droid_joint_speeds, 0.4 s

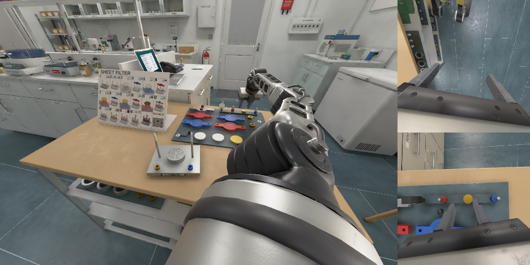R joints 121 103 -107 43 -106 69 3, 185 -852 875, 20 -38 -91, -88 -47 0, 40. L joints 136 40 -99 82 123 -115 47, 407 224 1171, 0 0 -100, 0 100 0, 110. Torso joints 323. Base. Head -62 36. Camera 81 -77 1211, 38 -71 -59, -88 -47 0

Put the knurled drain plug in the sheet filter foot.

[0.00, -0.13, -0.18, -0.26, 0.14, -0.13, 0.08, 0.64, 0.00, 0.00, 0.00, 0.00, 0.00, 0.00, 0.00, 0.00, 0.000, 0.000, 0.000, 0.000, 0.00, 0.00]
